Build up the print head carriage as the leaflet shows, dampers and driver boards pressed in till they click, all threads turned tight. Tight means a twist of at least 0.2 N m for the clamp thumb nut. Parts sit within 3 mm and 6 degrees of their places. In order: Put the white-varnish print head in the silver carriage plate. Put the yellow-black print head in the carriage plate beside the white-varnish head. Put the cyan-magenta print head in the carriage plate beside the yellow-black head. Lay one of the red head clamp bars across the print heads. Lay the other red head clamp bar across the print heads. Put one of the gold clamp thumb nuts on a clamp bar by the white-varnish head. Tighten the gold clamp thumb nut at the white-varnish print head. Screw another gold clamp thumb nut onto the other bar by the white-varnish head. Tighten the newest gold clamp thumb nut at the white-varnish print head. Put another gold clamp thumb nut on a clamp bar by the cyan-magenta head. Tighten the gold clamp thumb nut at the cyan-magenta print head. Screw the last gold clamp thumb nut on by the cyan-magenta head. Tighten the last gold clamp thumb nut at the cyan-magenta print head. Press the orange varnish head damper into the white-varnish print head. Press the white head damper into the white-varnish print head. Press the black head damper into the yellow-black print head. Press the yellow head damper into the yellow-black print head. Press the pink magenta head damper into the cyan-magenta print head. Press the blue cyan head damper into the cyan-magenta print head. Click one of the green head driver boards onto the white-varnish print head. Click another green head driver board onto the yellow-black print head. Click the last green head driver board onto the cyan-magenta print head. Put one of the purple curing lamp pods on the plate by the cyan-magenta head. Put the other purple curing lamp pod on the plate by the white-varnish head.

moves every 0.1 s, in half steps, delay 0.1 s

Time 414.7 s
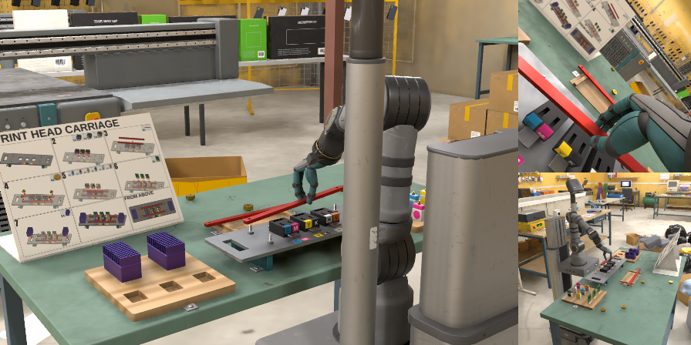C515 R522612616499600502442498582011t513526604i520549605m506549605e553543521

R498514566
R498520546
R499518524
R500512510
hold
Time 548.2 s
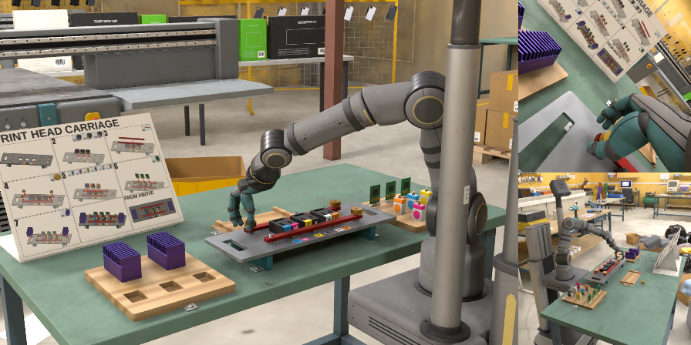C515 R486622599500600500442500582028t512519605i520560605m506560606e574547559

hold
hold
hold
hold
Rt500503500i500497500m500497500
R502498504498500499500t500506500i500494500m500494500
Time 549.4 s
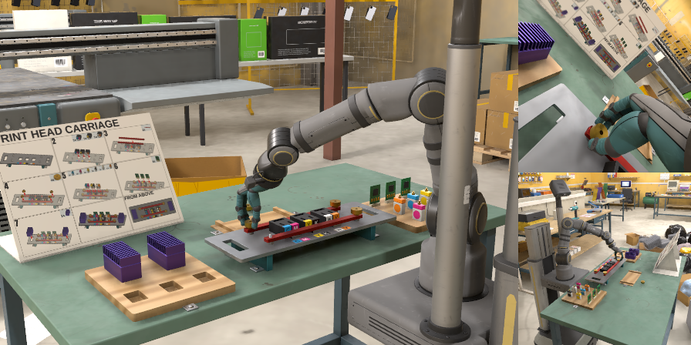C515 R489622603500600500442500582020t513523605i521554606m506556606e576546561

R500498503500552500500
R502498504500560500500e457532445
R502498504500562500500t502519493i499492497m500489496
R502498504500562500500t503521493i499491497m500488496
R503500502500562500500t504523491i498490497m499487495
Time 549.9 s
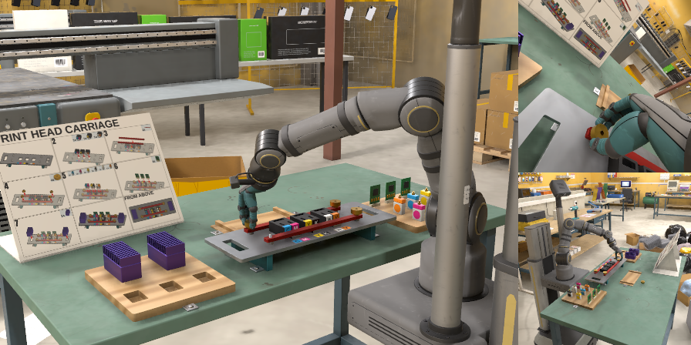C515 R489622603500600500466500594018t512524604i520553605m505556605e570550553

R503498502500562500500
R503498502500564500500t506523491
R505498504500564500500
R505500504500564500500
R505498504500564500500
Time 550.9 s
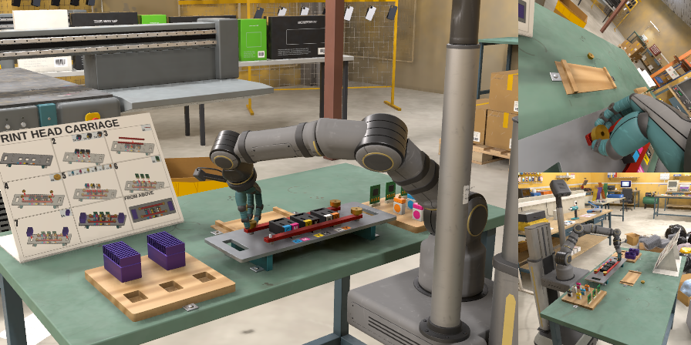C515 R489622603500600500549500587017t508524604i520551605m505557606e551566548

R504498501498506499500
hold
hold
R506498499500502500500t513524491m500486494
hold
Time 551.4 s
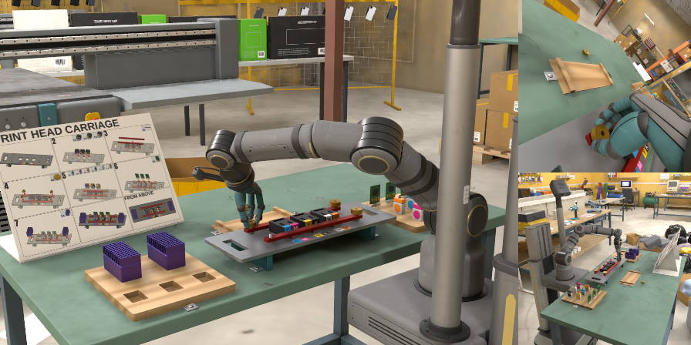C515 R489622603500600500553500585017t508524604i521551605m505556606e549567549

hold
R503498502t510518494i498493498m500489496
R502500504500500500500t503506499i499498499m500496499
Rt499500500i500501500m500501500
R500496503t500499500
R502486501t501499500i500502500m500502500
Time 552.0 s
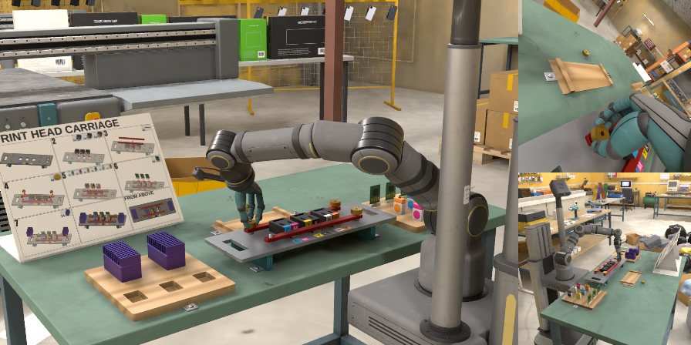C515 R489622603500600500553500585020t507522604i521552605m505557606e549567549

R505472504498498499500t501498500i500503500m500502500
R520460513500492500500t502495500i500507500m500505500
R543456525500486500500t503489500i499513500m500510500
R571468541500476500500t503491500i499511500m500507499
R593484556500468500500t503495500
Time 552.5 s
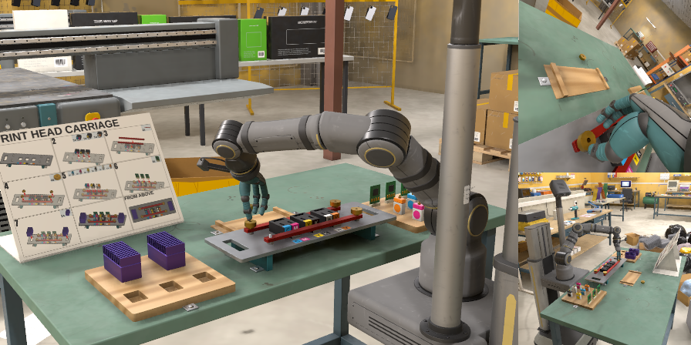C515 R491617605500600500550500586032t509517604i521560605m505563606e552563549

R600502573500460500500e596430515
R596516588498454499500
R572522604498450499500
R542524617498448499500
R510520623500448500500
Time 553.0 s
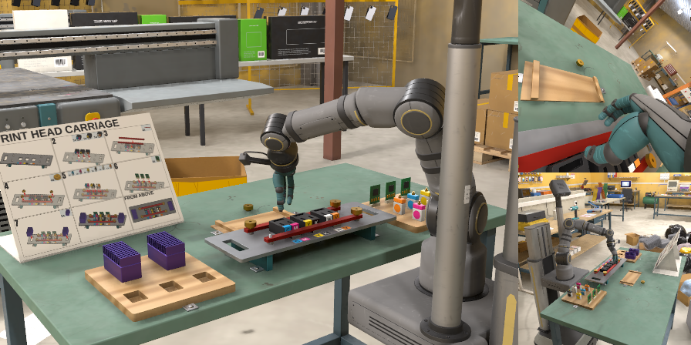C515 R509617621500600499522501597043t512512604i520567605m505567605e569550553

R484516624502448501500
R466512622502448501500
R454510621502448501500
R446508622502448501500
R440508623502448501500
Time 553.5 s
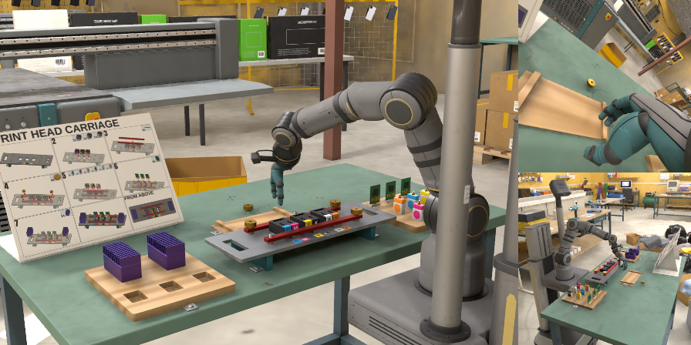C515 R505620644501600499487501599043t512512604i520567605m505567605e566549566

R433510625500448503500
R431516628500448503500
R432526627500452503500
R436538617500456503500
R450550593499466504500
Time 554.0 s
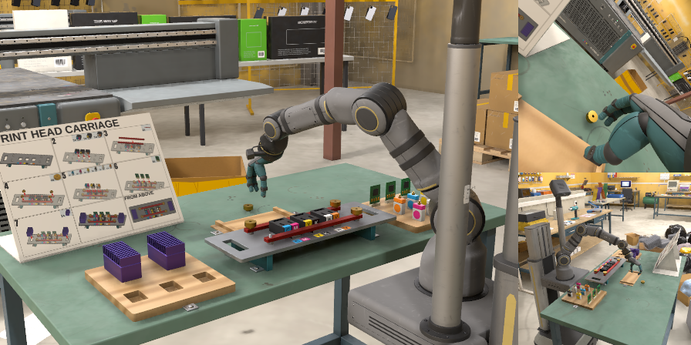C515 R492623668502600500454501589043t512512604i520567605m505567605e556556585

R466556565499474504500
R482548537
R491534518
R495518506
hold
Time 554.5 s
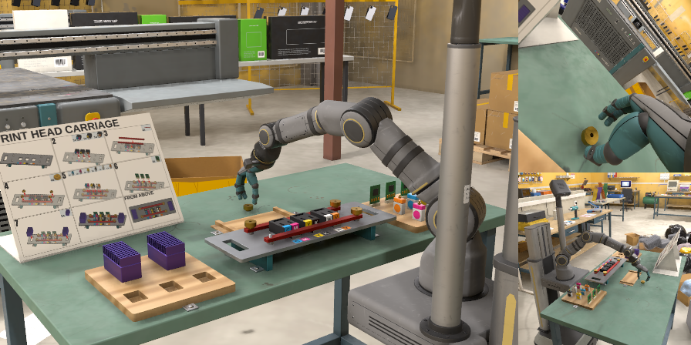C515 R487632678501600500442501582043t512512604i520567605m505567605e552565599

R500504500
hold
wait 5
R501498498
hold
hold
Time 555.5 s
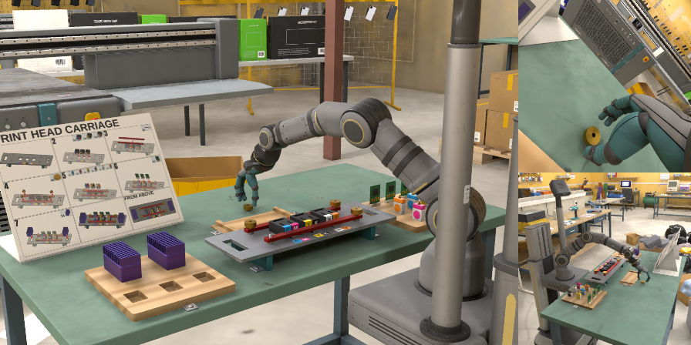C515 R487633678500600500442500582043t512512604i520567605m505567605e552566600

hold
R502508501t500503500i500497500m500497500
R502516501t500506500i500495500m500495500
R502524501500498500500
R500524500t500505500i500495500m500495500
R500518500t500504500i500495500m500495500
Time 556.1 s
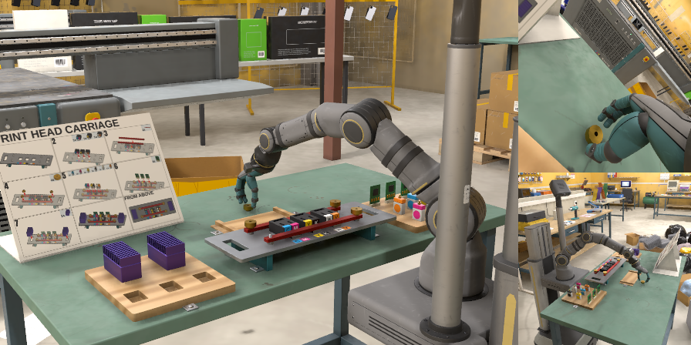C515 R487635678500600500442500582034t512516604i520563605m505563605e552566600

Rt500504500i500495500m500495500
Rt500504500i500495500m500495500
R502500501t500504500i500495500m500495500
Rt500504500i500495500m500495500
Rt500501500i500499500m500499500
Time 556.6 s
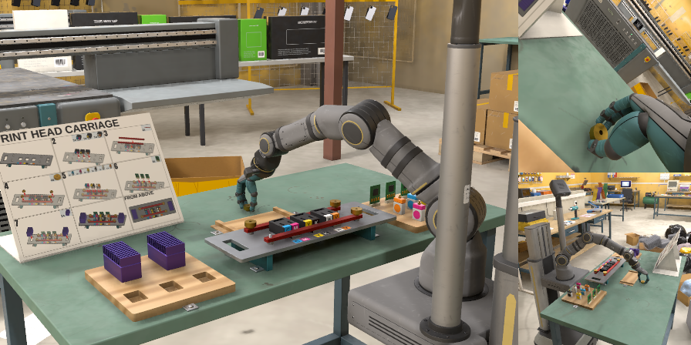C515 R486637678500600500442500581023t512521605i520556605m505556605e551567600

Rt501506498i499498499m500498498
Rt501512497i499496499m500496498
R502492501t501516495i499494498m500493497
R503482500i499493498
R505458496t501514496i499492498m500492498
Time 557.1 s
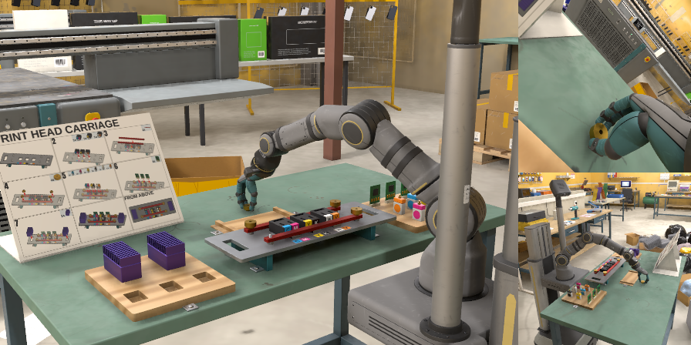C515 R487637678500600500442500581020t513523604i520555605m505555605e551567600

R510436487
R522416464
R539410439
R555424411
R568442393
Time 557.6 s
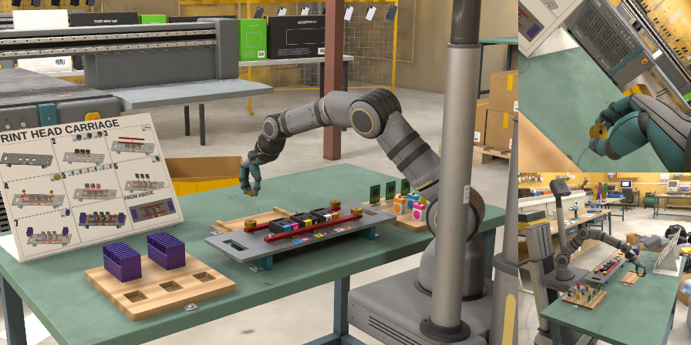C515 R490623672500600500442500581019t512523604i521555605m505555606e556560595

R576464380
R578480374
R578490371
R579494369
R576496367
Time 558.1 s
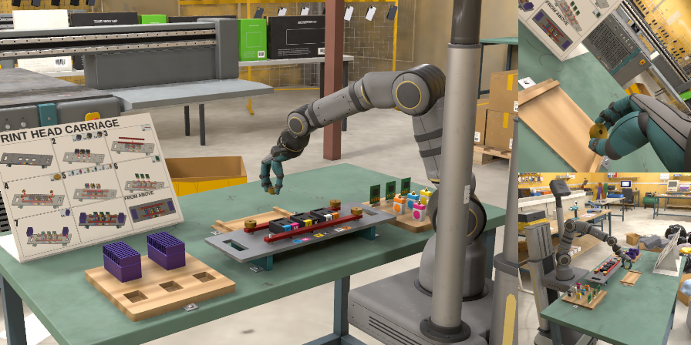C515 R504617649500600501442499581019t512523604i521555605m505555606e575546580

R570494365
R559492362e638502507
R546488359e618510506
R527486358
R505484358
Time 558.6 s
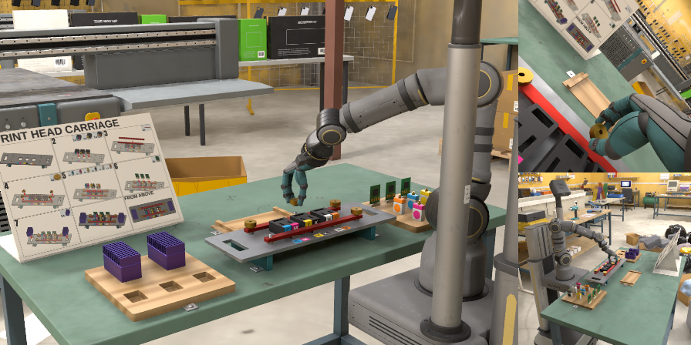C515 R516616621500600500441500581019t512523604i521555605m505555606e603543578

R473484367
R446486379
R425492391
R421502402
R431516423
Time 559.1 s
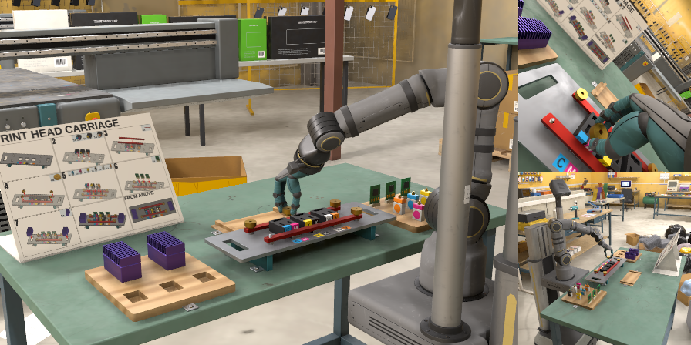C515 R509613597500600501442500581019t512523604i521555605m505555606e603543577

R449528444
R470528467499500502500
R485524484
hold
Rt503514496
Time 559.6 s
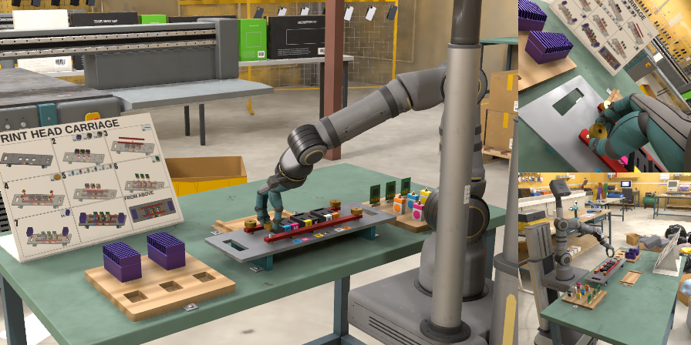C515 R501617588500600500442500581019t512523604i521555605m505554605e592542573

R500502503
hold
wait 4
R502498504
Rt501514496i498492497
hold
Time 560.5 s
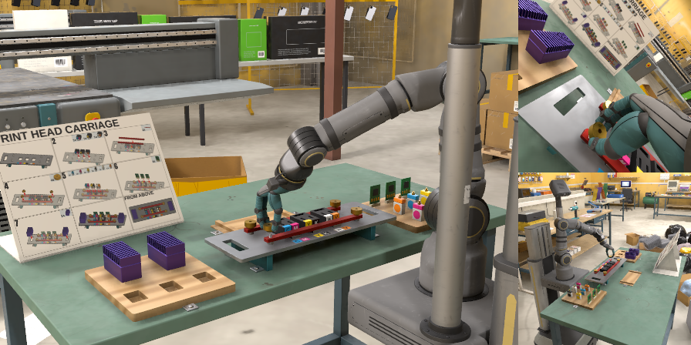C515 R500618587500600500442500581019t514523604i521555605m505553605e591542573

R500500503
hold
hold
R500500503
R500504503502500501500
R502508504503500502500
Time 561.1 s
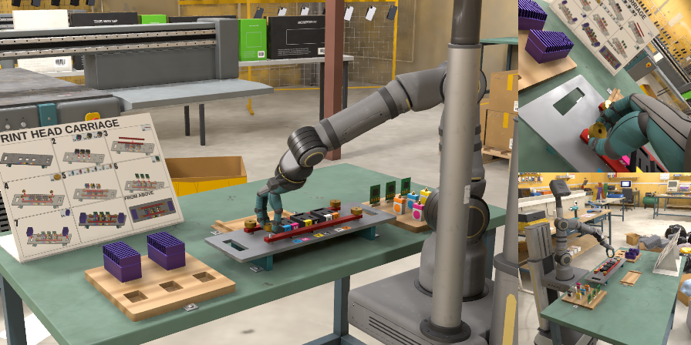C515 R501618588500600500442500581019t514523604i520555605m505553605e591542573

R503512502t500514496
R503512502
R502512501
R500510503
hold
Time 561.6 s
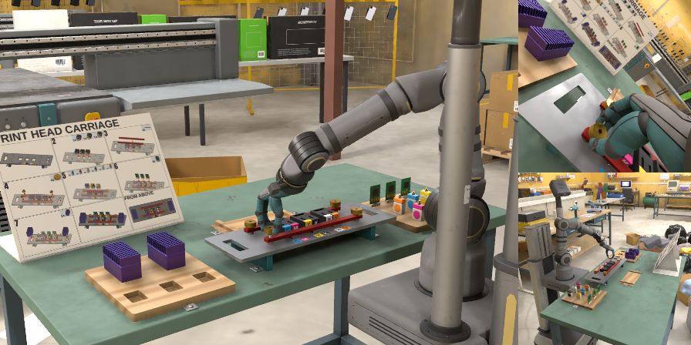C515 R501620588499600501442498581019t513523604i520555605m505553605e591542573

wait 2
Rt500507498i499496499m500497498
Rt500501500i500500501m500500501
Rt500499500i500501500m500501500
R497500500t500499500i500502500m500502500
R478500496498500499500t500498500i500502500m500502500
R460500490497500498500t500498500i500503500m500503500
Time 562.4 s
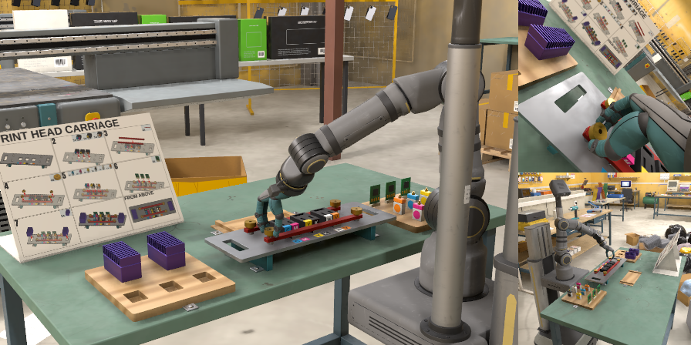C515 R501621588499600501442498581022t512521604i520556605m505555605e590542573

R467500475i500501500
R493500470
R541498496i500501500m500503500
R573498533m500502500
R557498553
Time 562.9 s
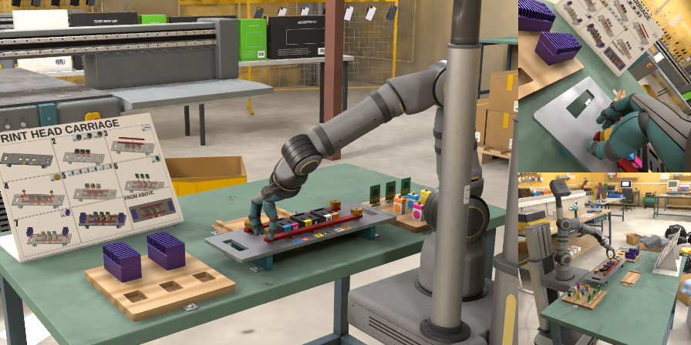C515 R498621584500600500442500581027t512519604i520558605m506558605e587543572

R520500550
R468500513
R436500479
R448502453
R481500453
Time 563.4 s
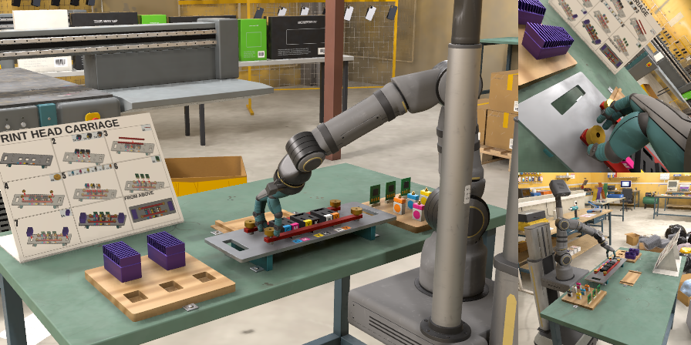C515 R499621588500600500442500581032t510515605i520560605m505560605e589542573

R534500488t502504500
R571498529t501501500
R557500551
R520502550
R468502516
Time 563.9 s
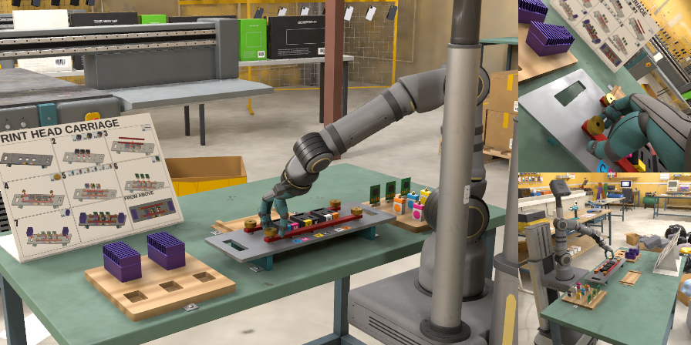C515 R504621589500600500442500581030t513519604i521562606m506560606e593542574

R436500479
R448500453
R480498450
R532500487t503504500
R571498529
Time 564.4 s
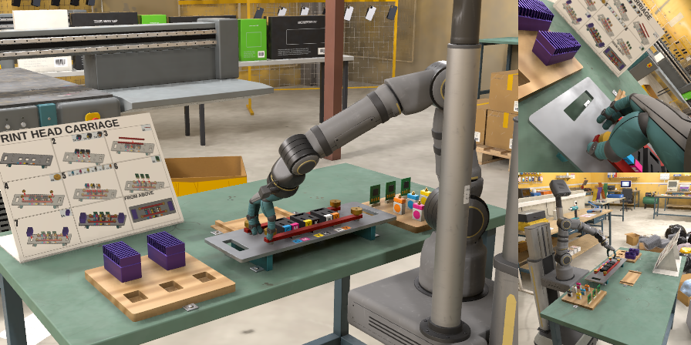C515 R497621585500600500442500581029t512518605i520560605m505560605e586543572

R557500553t500501500
R520500550
R468500513
R434500478
R448502453
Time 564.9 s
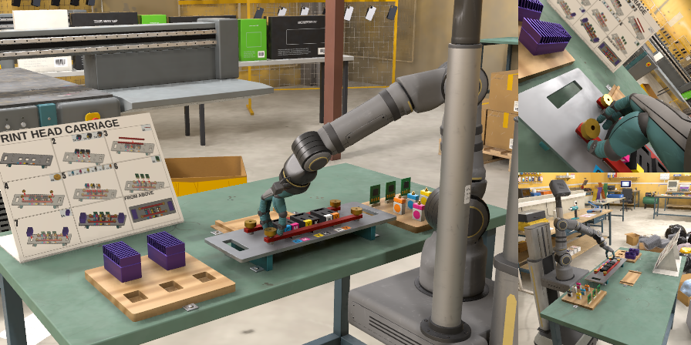C515 R503621591500600500442500581028t513519605i520560605m505560605e592542573

R479500452
R534500488t503504500
R571498529t501501500e569496522
R557500551
R518502549
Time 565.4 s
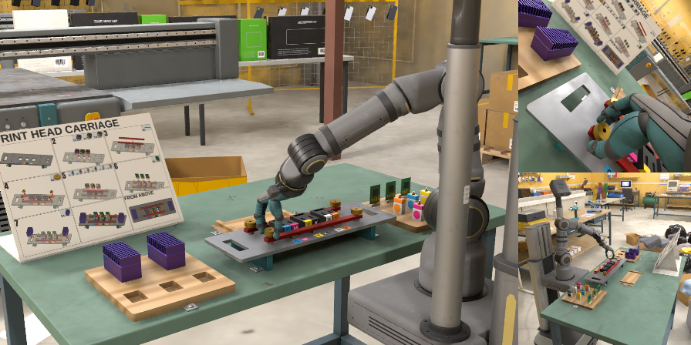C515 R502621587499600500442499581030t513519605i521562606m506562606e590542573

R466502515
R436500479
R448500453
R480500450
R534500488t503504500
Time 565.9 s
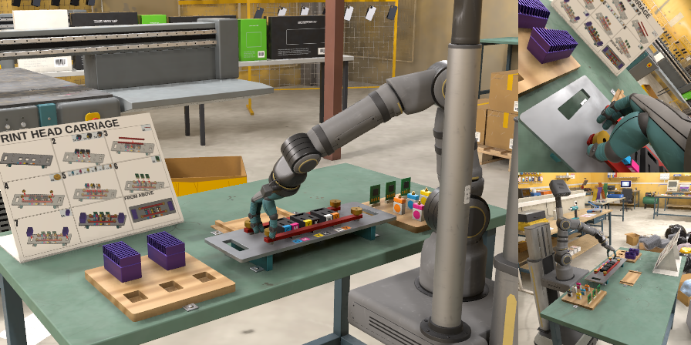C515 R498621587500600500442500581031t510516605i520560605m505560605e587543572

R571498529t501501500
R557500553
R520500550
R468500513
R434500481
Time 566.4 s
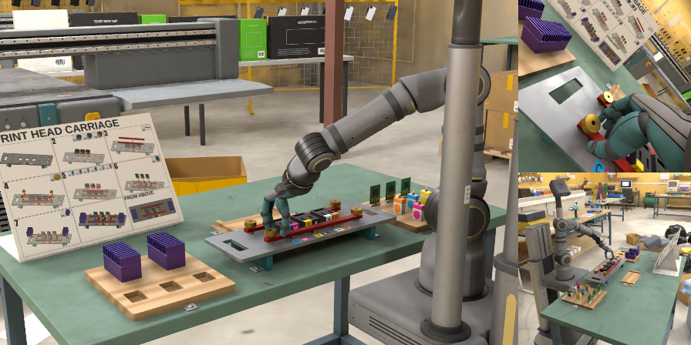C515 R504621591500600500442500581028t513519605i520560605m505560605e593542574

R440502470
R460500477
R482500491t502505499
hold
Rt500501500
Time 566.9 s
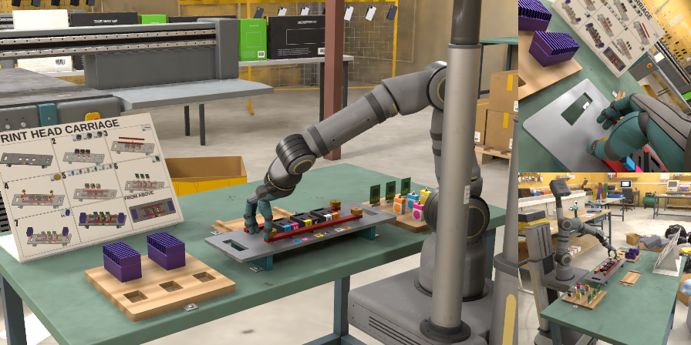C515 R495622587500600500442500581028t513519604i520560605m505560605e584543572

hold
R503500500
R508498486
R521498476
R551498499
R576500532
